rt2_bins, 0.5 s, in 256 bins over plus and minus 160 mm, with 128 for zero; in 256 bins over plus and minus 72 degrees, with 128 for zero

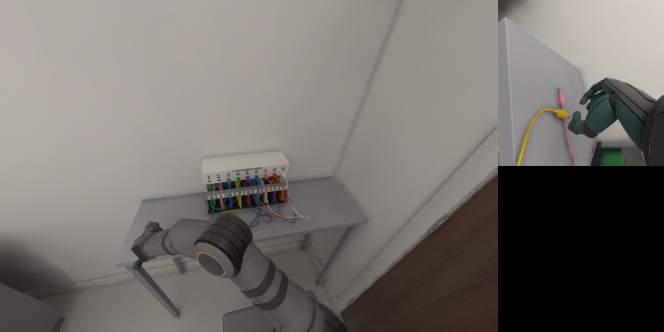R 482 414 919, 38 -17 -91, 80 56 23, 9, tips 14 24 91, 15 55 92, 5 37 62. Base. Camera 25 142 1542, 79 -17 -59, -21 -98 0

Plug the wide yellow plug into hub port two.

0 117 128 122 159 147 74 225 128 128 128 128 128 128 128 128 128 128 128 128
